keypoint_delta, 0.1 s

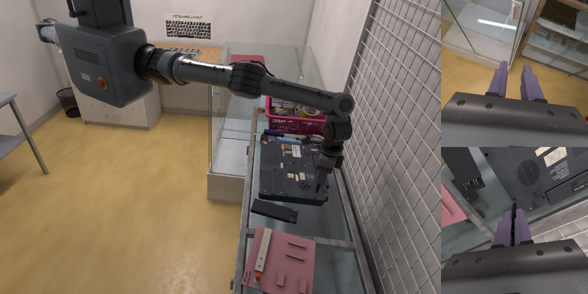R 369 675 711, 0 100 0, 47 0 88, 9. L -383 594 1592, 74 67 3, 4 0 -100, 26. Base. Camera 1758, 1 60 80, 100 -2 0

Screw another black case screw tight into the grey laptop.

R500502500495500514501500487 L500500500 B500500500
